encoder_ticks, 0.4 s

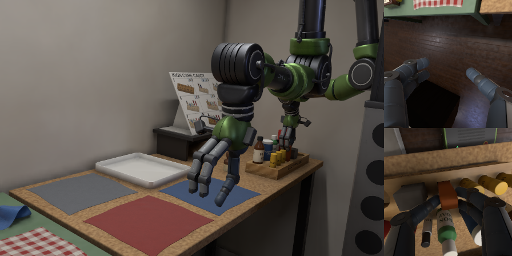R joints 22 -22 102 -31 -72 -103, 285 -341 899, -2 16 -99, 4 99 16, 21, tips 0 -19 145, 12 19 146, -12 19 146. L joints 88 -16 115 0 -107 0, 93 553 1002, 2 52 -86, -3 -86 -52, 60, tips 0 39 145, 12 -38 146, -12 -38 146. Torso joints 845. Base. Camera -210 1039 1226, 58 -79 -19, -80 -60 6
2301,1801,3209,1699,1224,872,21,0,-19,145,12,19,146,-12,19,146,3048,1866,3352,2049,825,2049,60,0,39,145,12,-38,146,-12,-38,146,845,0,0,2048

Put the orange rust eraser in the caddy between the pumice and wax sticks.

2302,1807,3184,1696,1241,883,7,0,-10,142,12,12,144,-12,10,143,3048,1866,3352,2049,825,2049,61,0,40,145,12,-38,146,-12,-38,146,845,0,0,2048
